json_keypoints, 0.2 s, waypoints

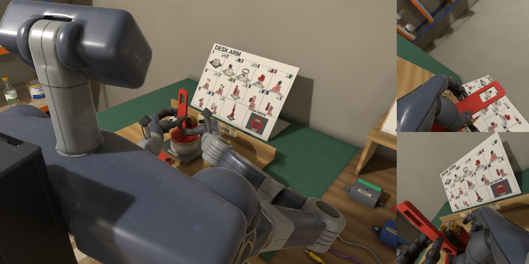R 560 66 116, 28 90 -34, 95 -30 0, 48, tips 15 4 124, 15 90 125, 6 44 75, -10 40 66, -22 39 59. L 538 113 156, 90 -44 2, -44 -90 -1, 27, tips 14 -27 124, 23 -69 125, 7 -70 125, -10 -43 56, -22 -42 51. Base. Camera -221 -310 657, 76 35 -55, 43 -90 3
{"right": {"points": [525.5, -41.4, 156.8, 527.1, 76.6, 116.2, 592.2, 55.9, 116.1], "thumb": [15.2, 3.6, 124.3], "index": [15.0, 90.2, 125.4], "middle": [5.9, 43.6, 74.6], "ring": [-9.9, 40.2, 66.0], "little": [-21.6, 39.3, 59.2]}, "left": {"points": [430.1, 166.1, 152.8, 527.1, 91.6, 155.6, 548.1, 134.2, 155.9], "thumb": [14.2, -26.9, 124.3], "index": [23.4, -69.1, 125.4], "middle": [6.8, -69.7, 125.0], "ring": [-10.2, -42.9, 55.6], "little": [-21.9, -41.9, 50.6]}, "base": [0.0, 0.0, 0.000]}

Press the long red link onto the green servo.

{"right": {"points": [530.5, -25.3, 150.8, 531.7, 92.7, 109.6, 597.5, 71.6, 109.2], "thumb": [15.1, 3.8, 124.2], "index": [15.0, 90.0, 125.4], "middle": [6.6, 43.1, 74.7], "ring": [-9.9, 40.3, 66.0], "little": [-21.2, 39.1, 58.6]}, "left": {"points": [430.6, 166.2, 152.7, 530.8, 98.1, 155.1, 545.6, 128.1, 155.4], "thumb": [16.7, -44.9, 119.2], "index": [22.5, -61.7, 123.8], "middle": [6.1, -62.3, 122.9], "ring": [-9.6, -41.5, 56.5], "little": [-21.2, -41.0, 51.5]}, "base": [0.2, 0.2, 0.000]}
